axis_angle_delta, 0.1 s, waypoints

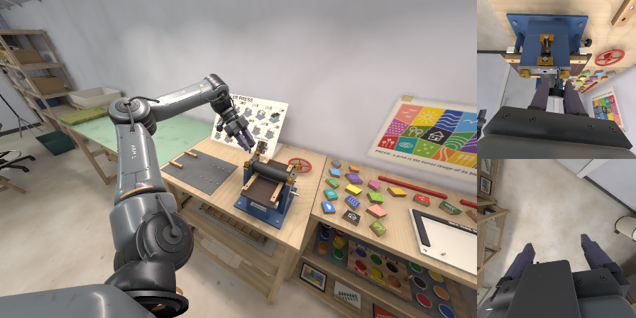R 420 -330 260, 0 0 -100, 0 -100 0, 94. L 290 672 235, 53 -40 -75, 70 70 12, 30. Base. Head 83 36. Camera 171 87 602, 10 80 -59, 99 -12 0

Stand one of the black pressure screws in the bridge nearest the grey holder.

right position: 0.0 0.0 0.0
left position: 0.3 -3.5 1.8; rotation: -0.76 0.14 0.63 10.1; gripper: 0.0
base: 0.0 0.0 0.0
head: -0.1 0.0
